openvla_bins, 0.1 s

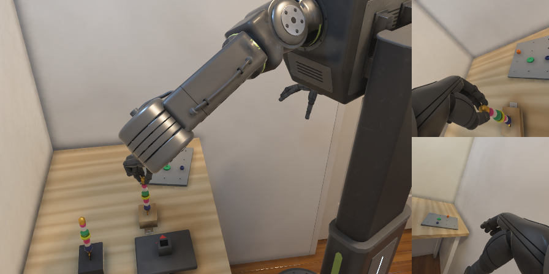R 278 -93 1328, -48 79 37, -76 -59 27, 81, tips 13 -10 103, 18 89 104, 3 90 105, -11 90 102, -24 88 86. L -165 111 1129, 1 83 56, 76 36 -54, 8, tips 12 -29 104, 20 -49 105, 6 -50 105, -8 -36 47, -18 -35 43. Base. Camera 882, -1 -82 -57

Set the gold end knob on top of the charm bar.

128 128 128 128 128 128 255 128 128 128 128 128 128 128 128 128 128 128 128 128 128 128 128 128 128 128 128 128 0 128 128 128 128 128 128 128 128 128 128 128 128 128 128 128 128 128 128
